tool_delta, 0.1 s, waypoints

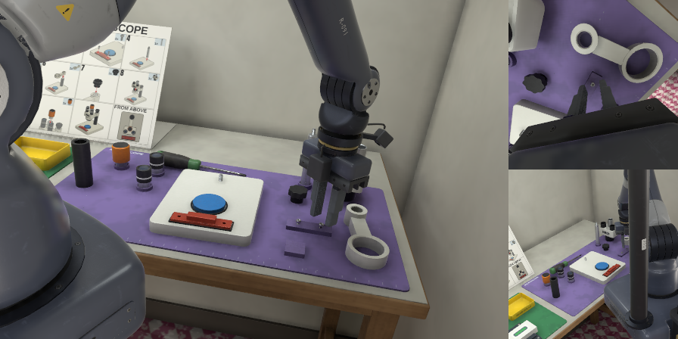R 154 357 596, -1 100 0, 60 0 -80, 26. Base. Camera 1177, 4 43 90, 100 -9 0

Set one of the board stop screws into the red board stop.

R500498514500500501500 B500500500
